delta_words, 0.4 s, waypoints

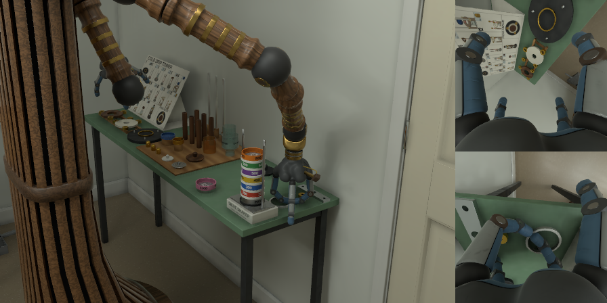R 226 951 1864, 0 100 2, -99 0 11, 0, tips 0 -9 161, 117 0 176, 0 10 160, -136 0 166. L -455 705 2489, 10 82 56, 25 53 -81, 195, tips 0 110 179, 110 0 179, 0 -110 179, -110 0 179. Base. Camera 951, 0 37 93, 100 0 0

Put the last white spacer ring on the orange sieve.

R up 17 near 2 tipnear 1t500503498i500500500m500495496r506500504 L right 0 B500500500
